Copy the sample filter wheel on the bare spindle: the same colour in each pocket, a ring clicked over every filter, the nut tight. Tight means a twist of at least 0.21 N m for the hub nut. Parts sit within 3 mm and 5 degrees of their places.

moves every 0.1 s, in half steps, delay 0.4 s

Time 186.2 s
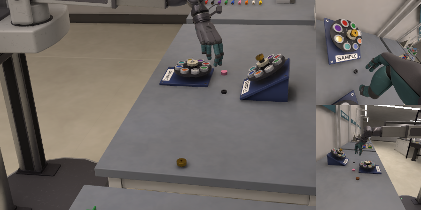C527 R543681685499600500535501406049t515515622i524579623m506580623r492531578l482532570e506629714

R500512500
hold
hold
Rt500503500i500496500m500497500
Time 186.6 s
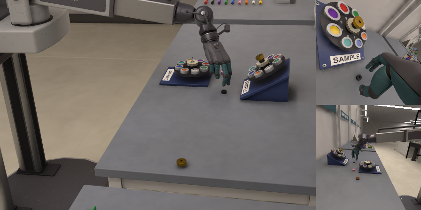C527 R548696677500600500535500406049t515515622i524579623m506580623r492531578l482532570e511642708

Rt500507500i500493500m500493500
Rt500510500i500490500m500490500
Rt500509500i500495500m500495500
Rt500503500i500495500m500495500
Rt500503500
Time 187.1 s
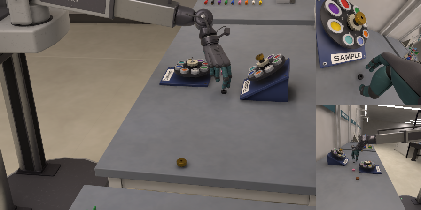C527 R548697677500600499535500406046t515516622i524577623m506578623r492531578l482532570e511643708

Rt500502499
Rt501506498i499496499m500497499r500499496l501500497
R501504497t500501500i500499500m500499500r499500500l500500501
R507510495i500501500
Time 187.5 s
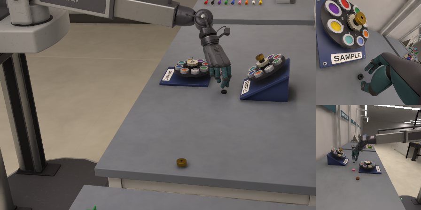C527 R548697677500600499535499406030t515525622i524569623m506570623r492531578l482532570e511643708

R509516495m500501501
R509518495m500501500r500501500
R505516496
R503514497
R501512497
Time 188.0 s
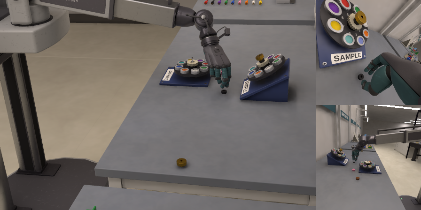C527 R548698677500600499535500406024t515528622i524567623m506567623r491531578l482532570e511644708

R500512500
R500512500
R500510500
hold
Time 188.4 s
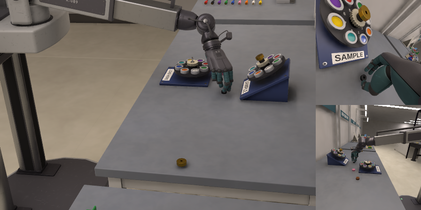C527 R549702676500600499535500406026t515527622i524568623m506568623r491532578l481532571e513647707

hold
R502502499
hold
hold
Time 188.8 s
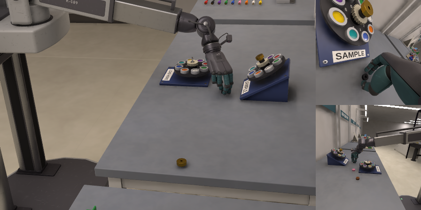C527 R549704677500600499535499406026t515527622i524568623m506568623r491532578l481532571e513649707

R499500498t500504500i500497500m500497500
Rt500505500i500496500m500496500
Rt500505500i500496500m500496500
Rt500505500i500496500m500496500
Rt500504500i500496500m500496500
Rt500505500i500496499m500496500
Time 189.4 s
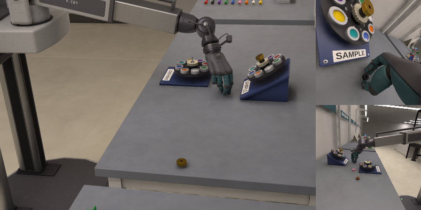C527 R549704677500600499535500406023t515529622i524567623m506567623r491532578l481532571e513649707

Rt500501499i500499500m500499500
Rt501505498i499499500m500499499r500499497l501500498
R502484499r500499496l502500497
R502452499i499497499m500497499r500499496l502499496
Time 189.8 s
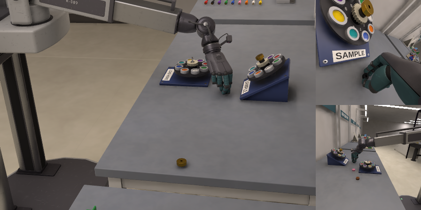C527 R549704677500600499535500406015t515533622i524563623m506562623r491532578l481532571e513649707

R494420506r500499496l501500497
R486396520r500499496l501500497
R471396542502502499500
R452414568t500505499m500498499r500499496
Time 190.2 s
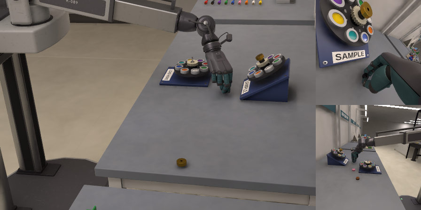C527 R550702677500600500535500406014t515534622i524563623m506563623r491531576l482532568e513648707

R438444588501500502500
R430474602
R432498599
R437510591
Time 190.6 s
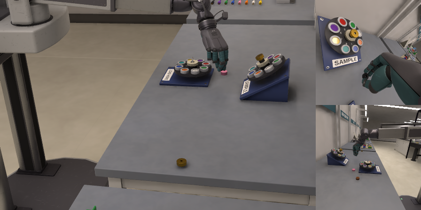C527 R545681683501600500534500406014t515533622i524563623m506562623r491530573l483531564e509632711

R450518573501502502500
R464528553
R479528531
hold
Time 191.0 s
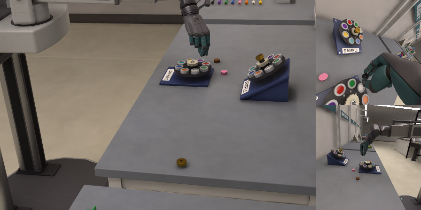C527 R531677703500600500534499406014t515533622i524563623m506562623r492530571l483531564e495625728

R498504501
hold
hold
R502500499
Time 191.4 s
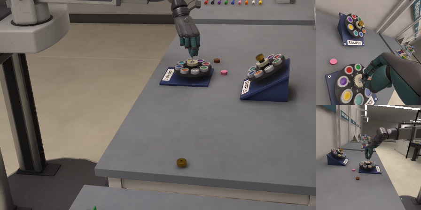C527 R524681713500600499533499406014t515533622i524563623m506562623r492530571l483531564e487629738

R502502499
R500506500
R500512500
R502518499
R501522497t499505498i500498500l501500500
R499522498
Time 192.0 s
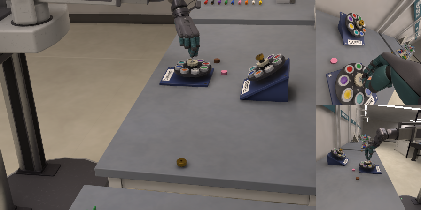C527 R524682714500600500533500406014t515533622i524563623m506562623r492530571l483531564e486629739

R499518498
R501512497
hold
hold
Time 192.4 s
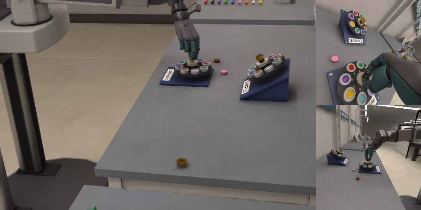C527 R524686714500600500533500406014t515534622i524563623m506562623r492530571l483531563e487632739

hold
Rt500502500i500499500m500499500r500500499
Rt500499500i500499500m500499500r500500501l500500501
R502500499500502500500i500501500m500501500r499500500l499500500
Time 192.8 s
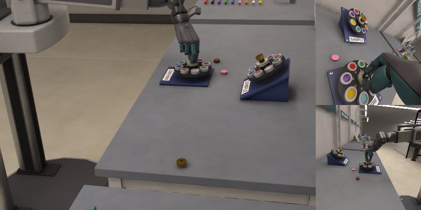C527 R524688714500600500533500406014t514534622i524563623m506562623r492529571l483531563e486634739

Rr500500499l501500500
R501500497500502500500t500499500i500502501m500502500r500500499l501500500
R499500498500502500500i500502500m500502500l501500500
R499498498500502500500t500496500i500504500m500504500
R501492497500502500500m500502500r500500501l500500502
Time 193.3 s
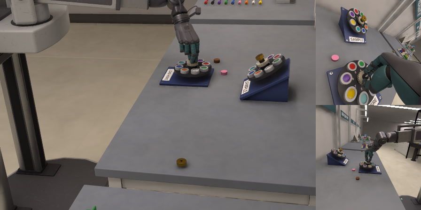C527 R524687714500600500533500406016t514532622i524563623m506563623r491529572l482531564e487634739

R501470497t501497500i500502500m500502500r500501503
R495450498502504499500t501499500l500501502
R465450498500516500500r500501503l500501502
R437466495500530500500r500501503l500501502
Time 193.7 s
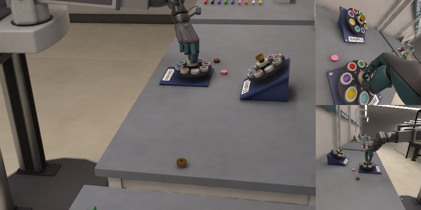C527 R524687714500600500532500405020t514531622i524565623m506565623r492529571l482531563e487634739

R439506495500528500500r500501503l500501505
R457540494501520502500
R479556495501510502500
R492550496
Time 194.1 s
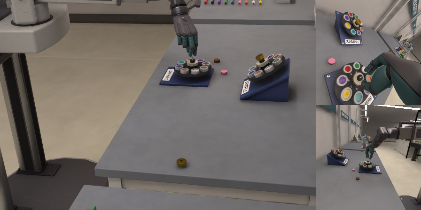C527 R521679714500600500526500404024t515528622i524567623m506567623r492530574l482531565e485627739

R499530498
R502510499
hold
hold
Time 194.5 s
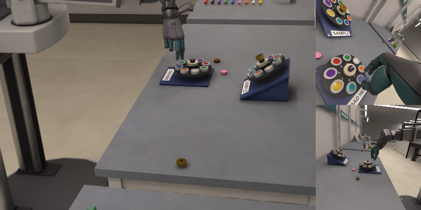C527 R511684713500600500511500401024t515528622i524567623m506567623r492531578l482532570e479631740

Rt500502500i500496500m500498500
Rt500505500i500493499m500495500
Rt500505500m500495500
Rt500505500m500495500
Rt501507497i499497499m500497498
